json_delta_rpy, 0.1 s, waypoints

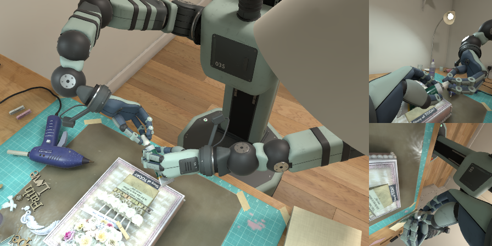R 526 -30 140, 32 87 -37, -88 12 -46, 7, tips 12 29 105, 18 47 105, 3 51 106, -10 43 102. L 540 7 129, -6 -90 -44, -91 23 -34, 18, tips 13 -22 105, 20 -53 106, 6 -53 106, -9 -36 46. Camera 830 290 722, -53 -35 -77, -54 84 -1

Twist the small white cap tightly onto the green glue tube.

{"right": {"position": {"x": -0.5, "y": 0.4, "z": -0.5}, "rotation": {"roll": -0.1, "pitch": 0.0, "yaw": 0.0}, "grip": 0.12, "thumb": {"thumb_x": -0.1, "thumb_y": -1.5, "thumb_z": 0.0}, "index": {"index_x": 0.0, "index_y": 2.0, "index_z": 0.0}, "middle": {"middle_x": 0.0, "middle_y": 1.4, "middle_z": -0.2}, "ring": {"ring_x": 0.0, "ring_y": 1.5, "ring_z": 0.0}}, "left": {"position": {"x": 0.1, "y": -0.4, "z": -0.3}, "rotation": {"roll": 0.0, "pitch": -0.1, "yaw": 0.1}, "grip": 0.04, "thumb": {"thumb_x": 0.8, "thumb_y": -13.1, "thumb_z": -3.1}, "index": {"index_x": -1.3, "index_y": 7.1, "index_z": -2.0}, "middle": {"middle_x": -0.7, "middle_y": 5.7, "middle_z": -2.2}, "ring": {"ring_x": 0.0, "ring_y": 0.0, "ring_z": -0.1}}}
